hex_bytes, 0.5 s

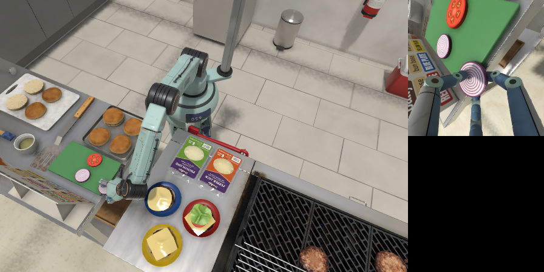R -359 1118 428, -61 74 28, 67 68 -31, 32, tips 0 -27 147, 19 11 146, -20 11 146. Base. Camera 1121, 5 84 54, 100 -5 0

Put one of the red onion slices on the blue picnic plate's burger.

80877E7CC83A8057FBF288008737D476D7AA7C88917AE7C9800800800
